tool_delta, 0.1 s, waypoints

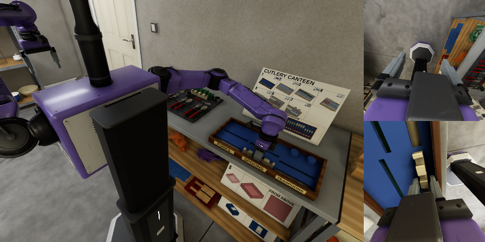R 359 594 531, 0 100 1, -66 1 -75, 30. L -618 304 788, 0 100 0, 67 0 74, 94. Base. Camera 1486, 2 60 80, 100 -3 0

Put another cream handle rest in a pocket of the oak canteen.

R500500485501500500500 L500500500 B499500500
